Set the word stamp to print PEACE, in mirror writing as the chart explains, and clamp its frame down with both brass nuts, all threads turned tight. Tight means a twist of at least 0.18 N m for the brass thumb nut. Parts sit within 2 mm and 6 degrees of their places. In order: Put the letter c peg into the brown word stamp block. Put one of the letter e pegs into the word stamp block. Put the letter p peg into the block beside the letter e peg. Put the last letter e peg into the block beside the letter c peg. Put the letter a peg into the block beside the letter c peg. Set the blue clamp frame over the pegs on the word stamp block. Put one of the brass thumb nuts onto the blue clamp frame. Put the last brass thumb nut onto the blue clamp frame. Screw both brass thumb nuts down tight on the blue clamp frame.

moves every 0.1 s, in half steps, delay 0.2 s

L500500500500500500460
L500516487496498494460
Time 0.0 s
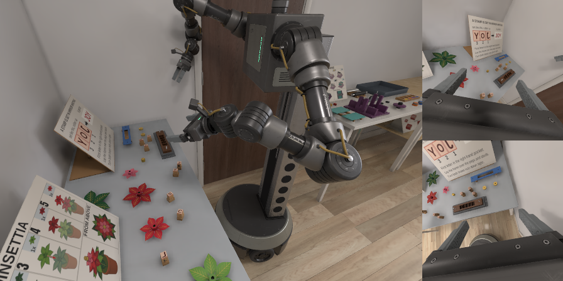C533 R444592557452582469463514592110e467488543 L467589403424540552548480585110e574586350

L499542468491498484460
L499570446484494473460
L497588428478492466460
L498600418475492463472
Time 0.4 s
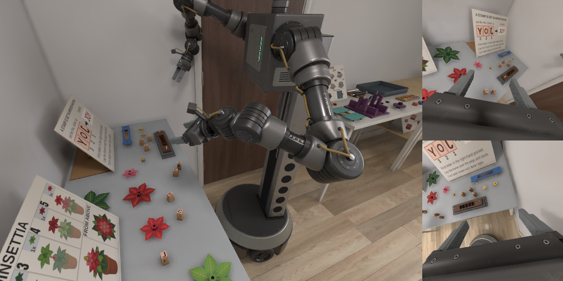C533 R444592557452582469463514592110e467488543 L467594399427547550546480587071e574584349

L499602416474492461500
L502606420472490460500
L503608424472488462500
L502612430472488462500e443510509
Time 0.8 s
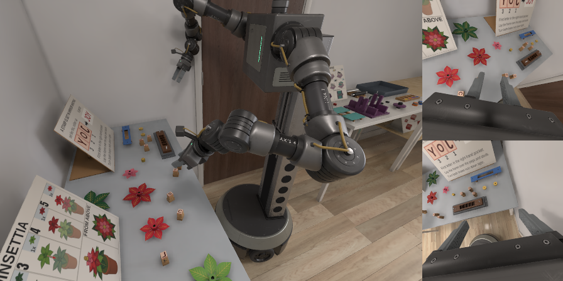C533 R444592557452582469463514592110e467488543 L467614384439570536537484592036e568577344

L504614437472488462500e439516516
L503602452474490467500e440508512
L504584465478490473500e451506512
L503556480485494484500
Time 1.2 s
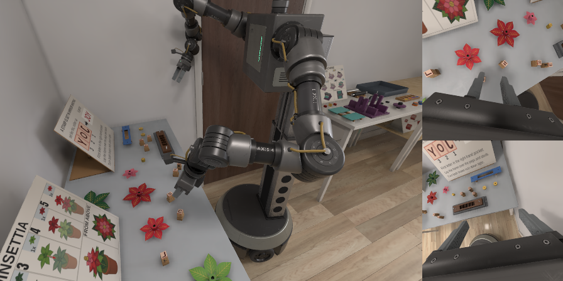C533 R444592557452582469463514592110e467488543 L467636370458589517526494596036e557578344

L503534492491496490500
L501514498
hold
L500500500
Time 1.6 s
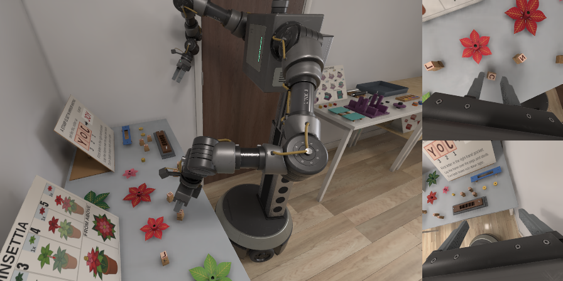C533 R444592557452582469463514592110e467488543 L468647367467594508522500598036e550579346

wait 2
L500504500
L499526502
L500552504
L500558504
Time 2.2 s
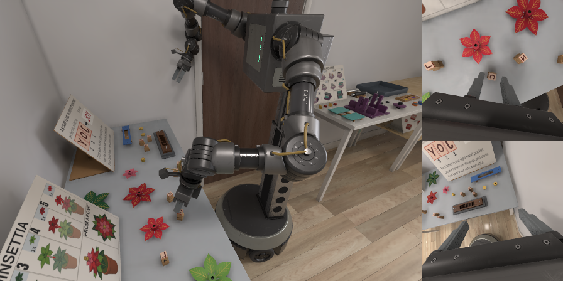C533 R444592557452582469463514592110e467488543 L468647367467594507522500598036e550579347

L502546501
L500524500
hold
L500500500
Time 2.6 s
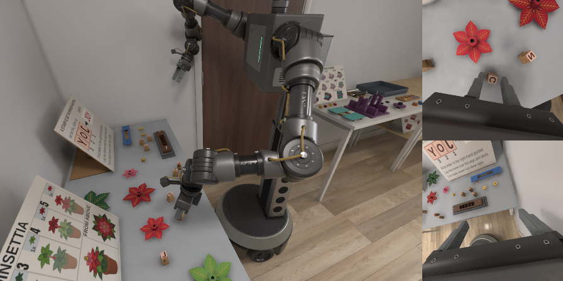C533 R444592557452582469463514592110e467488543 L468657367467594508522500598036e550583350

L500500500500498500464
hold
hold
hold
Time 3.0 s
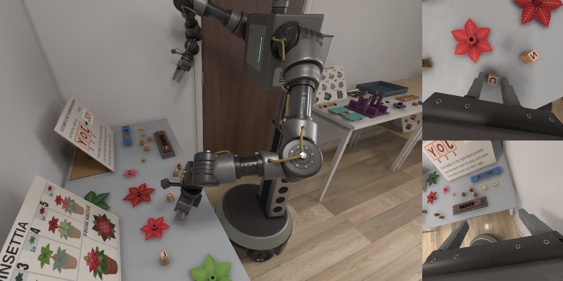C533 R444592557452582469463514592110e467488543 L468658367467594507522500598036e550584350

hold
hold
R511536510507498494460 L500466500
R525574520515496488460 L501432496498500499500
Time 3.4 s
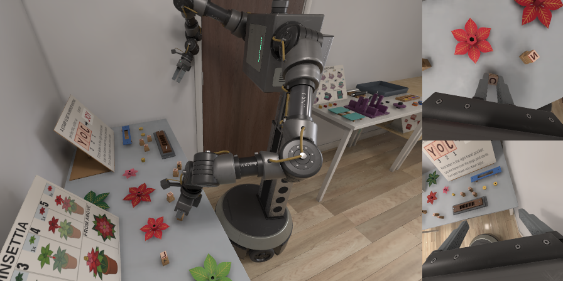C533 R444592557452582469463514592110e467488543 L468658367467594507521500598019e550584350

R539610532521492482460 L502400477489500496500e480440461
R548628537525490479460 L506388455479498494500e471406446
R557634541527488478470 L513386430475496493500e472380438
R566632541527488480500e488638457 L519394413477496494500e483372442
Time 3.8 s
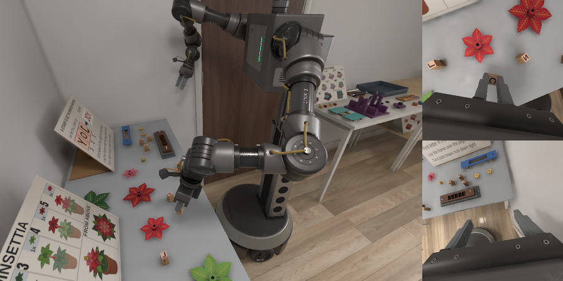C533 R449607561460589476460507592083e463498541 L468644365468595503521504598019e549578346

R575628540527486480500e497642456 L522406401481496493500e499378451
R581624541526484482500 L523414393483496494500e511384459
R585618540523482483500 L525422388485498494500e522404470
R589614542523482483500 L525428386485498494500e529432479
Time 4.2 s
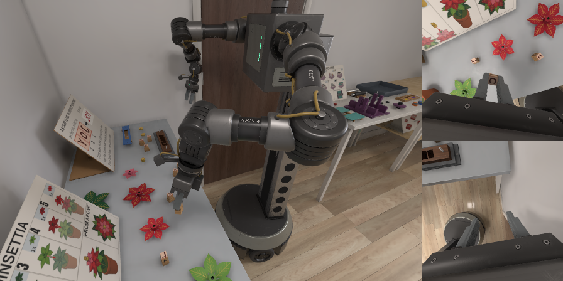C533 R462634569475596489452498588060e460524534 L471624348472595487519518596019e546555335

R595610542521480482500 L524436383485498494500e529450485
R601606539521478484500 L524444383487498495500
R605598539520478486500 L519458396489498496500
R609592538518476485500 L515472418489498496500
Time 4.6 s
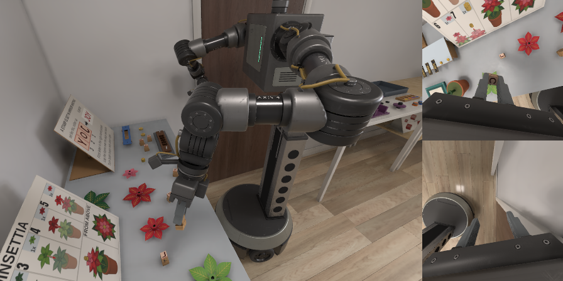C533 R480656578488599501440491580060e464548531 L476611325476594478519527594019e551539330

R615586541516476485500 L511486448
R621582543514474486500e562604500 L506492472494498500500
R626572540511472487500e566598505
R630564542511472487500e571594509
